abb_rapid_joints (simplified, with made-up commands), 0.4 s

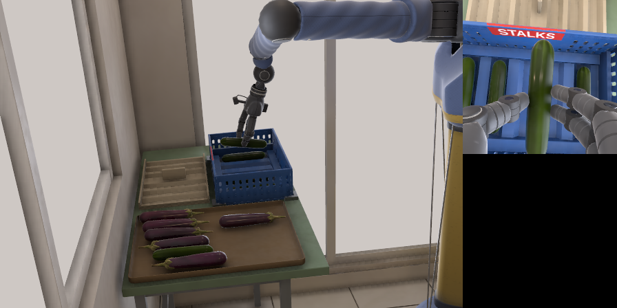R joints 102 43 101 119 69 -21 -95, 111 -895 999, 10 -31 -94, -92 -40 3, 28, tips 0 -26 176, 15 25 178, -15 25 178. Torso joints 821. Base. Camera 2005 -266 1765, -87 -31 -38, -31 95 -7
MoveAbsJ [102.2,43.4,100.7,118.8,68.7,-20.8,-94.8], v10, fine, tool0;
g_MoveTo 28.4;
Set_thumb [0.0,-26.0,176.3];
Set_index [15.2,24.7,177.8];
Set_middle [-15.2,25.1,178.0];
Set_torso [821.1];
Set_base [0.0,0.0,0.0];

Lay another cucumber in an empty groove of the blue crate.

MoveAbsJ [97.4,48.0,106.2,110.1,65.0,-13.0,-90.1], v200, fine, tool0;
g_MoveTo 13.9;
Set_thumb [0.0,-18.1,173.8];
Set_index [15.2,19.4,175.9];
Set_middle [-15.2,18.3,176.0];
Set_base [0.1,0.1,0.0];
